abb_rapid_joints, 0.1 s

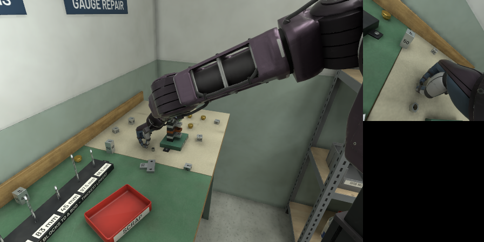R joints 60 25 126 61 -31 -41 -77, 360 -604 862, 1 0 -100, 63 -78 0, 2, tips 13 30 104, 14 50 105, 6 38 53, -8 35 47, -18 35 43. Torso joints 818. Base. Camera 380 105 1344, -21 -86 -47, -97 22 2
MoveAbsJ [60.5,25.2,126.0,61.1,-31.3,-41.0,-76.9], vmax, fine, tool0;
g_MoveTo 1.9;
Set_thumb [13.3,29.6,104.2];
Set_index [13.7,50.2,104.9];
Set_middle [5.6,38.0,52.7];
Set_ring [-8.2,35.4,47.1];
Set_little [-18.3,34.9,43.0];
Set_torso [817.6];
Set_base [0.0,0.0,0.0];

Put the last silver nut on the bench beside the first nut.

MoveAbsJ [60.3,25.5,126.0,60.5,-31.7,-40.8,-76.7], vmax, fine, tool0;
g_MoveTo 0.0;
Set_thumb [14.3,36.6,102.2];
Set_index [14.7,43.2,102.9];
Set_middle [5.6,38.0,52.6];
Set_ring [-8.3,34.7,47.6];
Set_little [-18.1,34.9,42.9];
